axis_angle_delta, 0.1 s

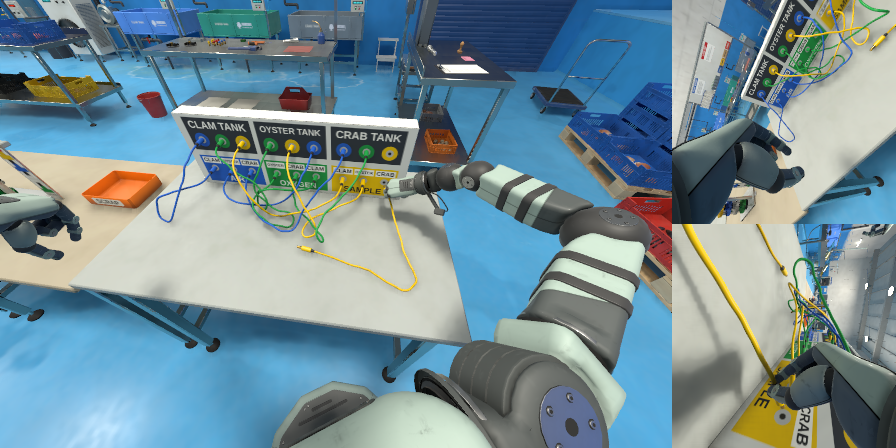R 577 -399 874, 61 -9 -79, 26 96 9, 0, tips 12 30 105, 14 47 106, 6 38 53, -9 36 47. L 474 279 1081, 9 18 -98, -91 42 -1, 11, tips 13 -23 104, 13 -56 105, 6 -36 63, -8 -34 56. Base. Head -22 48. Camera 127 -31 1359, 62 -25 -75, -37 -93 0

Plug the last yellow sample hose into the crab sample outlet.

right position: 0.3 -0.2 0.0; gripper: 0.1; thumb: 0.2 1.2 -0.4; index: 0.2 -1.0 -0.4; middle: 0.0 0.0 0.0; ring: 0.0 -0.1 0.0
left position: 0.0 0.0 0.0; rotation: 0.41 -0.91 0.02 0.1; gripper: 1.1; thumb: -0.1 0.0 0.0; index: 0.0 0.0 0.0; middle: 0.0 0.0 0.0; ring: 0.0 0.0 -0.1
base: 0.0 0.0 0.0
